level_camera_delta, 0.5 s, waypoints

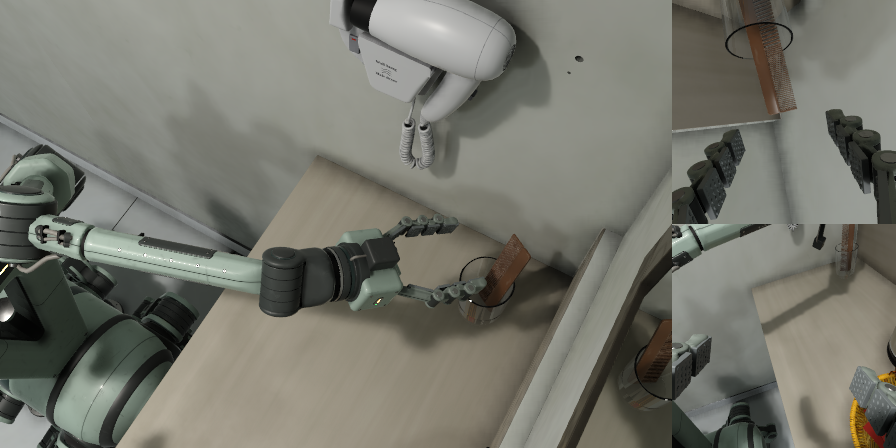R -411 761 97, 58 47 67, 56 37 -74, 116. L 86 833 350, 84 45 29, -32 -1 95, 76. Camera 1050, -8 90 43, 100 8 0

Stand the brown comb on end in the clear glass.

R500500500 L482458505497503508500
